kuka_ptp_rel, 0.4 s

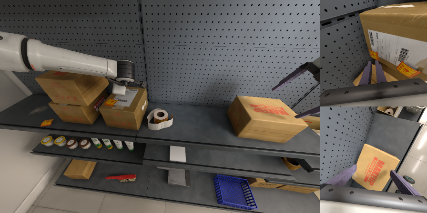R joints 102 67 -83 73 -89 91 85, 545 -496 1095, 29 6 -96, -94 -18 -29, 128. L joints 117 27 -125 95 -122 82 -8, 641 281 1077, 63 52 -58, -71 6 -71, 14. Torso joints 394. Base. Head 5 41. Camera 153 7 1371, 75 6 -66, 8 -100 0

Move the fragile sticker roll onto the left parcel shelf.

R: PTP_REL {A1 1.11, A2 -2.74, A3 1.24, A4 -19.01, A5 -2.32, A6 0.74, A7 -4.33}
L: PTP_REL {A1 0.98, A2 -1.22, A3 1.49, A4 -4.70, A5 2.18, A6 -0.54, A7 -4.57}
